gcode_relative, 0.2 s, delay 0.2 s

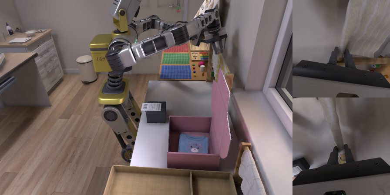R 580 51 339, 30 -2 -95, 95 -7 30, 21. L 588 259 333, 96 -7 -26, -26 1 -97, 21. Base. Camera 254 -1125 810, -8 83 -55, 100 5 -6

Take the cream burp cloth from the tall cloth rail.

T1 G91 G1 X-1.0 Y0.6 Z1.6 A0.0 B0.0 C0.0 S18.0
T2 G91 G1 X-1.2 Y0.4 Z1.1 A0.0 B0.0 C0.0 S17.8
